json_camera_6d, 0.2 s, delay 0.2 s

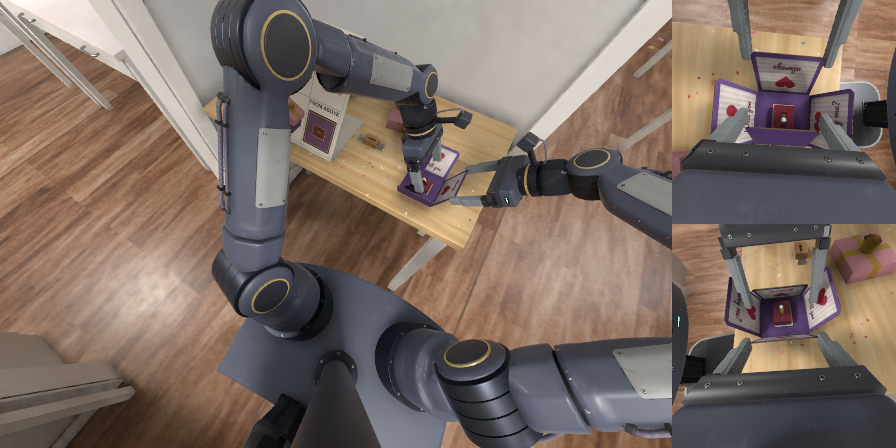R 310 -96 613, -60 -5 80, 54 -77 35, 96. L 235 -133 643, 38 60 71, -54 77 -35, 103. Base. Camera 592, 0 -42 -91
{"right": {"position": [0.310, -0.096, 0.613], "rotation": [-0.596, -0.641, -0.484, 0.537, -0.766, 0.353], "gripper": 0.096}, "left": {"position": [0.235, -0.133, 0.643], "rotation": [0.751, 0.244, -0.614, -0.538, 0.765, -0.354], "gripper": 0.103}, "base": [0.000, 0.000, 0.000]}

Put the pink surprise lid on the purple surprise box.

{"right": {"position": [0.310, -0.096, 0.614], "rotation": [-0.595, -0.645, -0.480, 0.544, -0.763, 0.351], "gripper": 0.110}, "left": {"position": [0.235, -0.142, 0.625], "rotation": [0.754, 0.211, -0.623, -0.511, 0.783, -0.354], "gripper": 0.106}, "base": [0.000, 0.000, 0.000]}
